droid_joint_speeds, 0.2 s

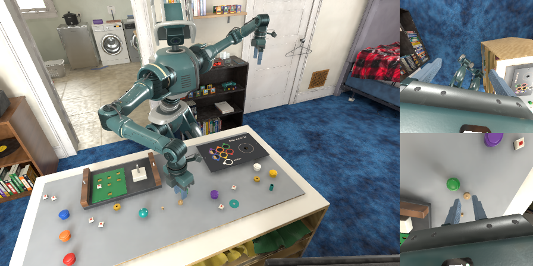R joints 83 81 -88 82 -90 85 -77, 417 -543 926, 0 1 -100, 98 -21 0, 27. L joints 129 69 -96 105 113 -114 71, 370 347 1173, 0 0 -100, 50 -86 0, 110. Torso joints 393. Base. Camera 761 -941 1573, -43 69 -58, 85 52 -2

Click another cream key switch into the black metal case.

[0.20, -0.89, -0.23, -0.87, 0.05, -0.01, -0.34, 0.75, 0.00, 0.01, 0.00, 0.01, 0.00, 0.00, 0.00, 0.00, 0.002, 0.000, 0.000, 0.00]
